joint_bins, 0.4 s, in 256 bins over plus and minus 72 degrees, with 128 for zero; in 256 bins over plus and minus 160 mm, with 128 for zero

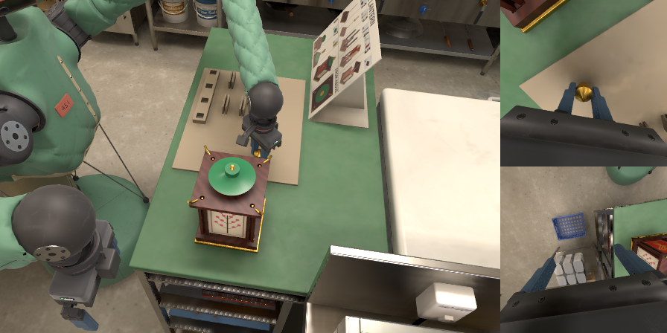R joints 24 119 -5 110 122 -99 15, 492 -627 276, 0 0 -100, 0 100 0, 110. L joints 122 10 -118 94 122 -69 114, 731 -138 40, 0 0 -100, -68 73 0, 29. Torso joints 474. Base. Camera 718 -836 896, -1 61 -80, 100 7 4

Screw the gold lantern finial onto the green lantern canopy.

128 128 128 128 128 128 128 255 135 128 133 123 135 119 127 0 129 128 128 128
